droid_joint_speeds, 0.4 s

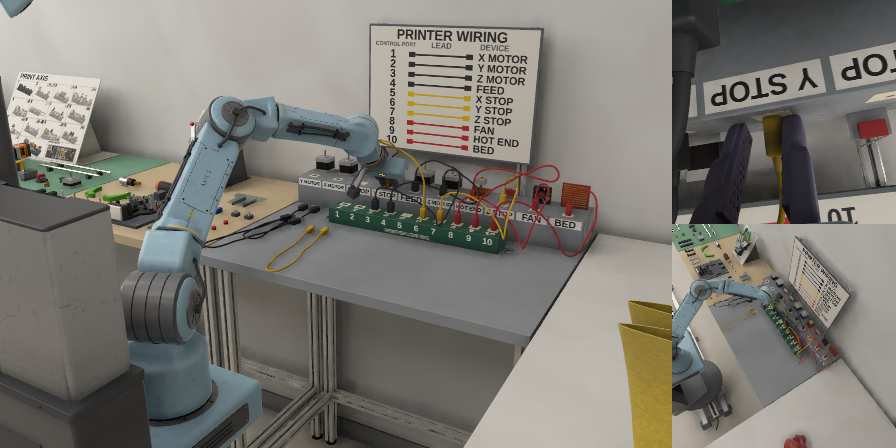R joints -24 52 -55 74 62 49 -62, 796 -38 941, 67 1 -74, -1 100 0, 23. Torso joints 399. Base. Camera -642 -770 1419, 80 49 -34, 52 -86 -1

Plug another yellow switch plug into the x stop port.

[-0.05, -0.09, -0.03, 0.06, -0.07, 0.02, 0.02, 0.69, 0.000, 0.000, 0.000, 0.000]
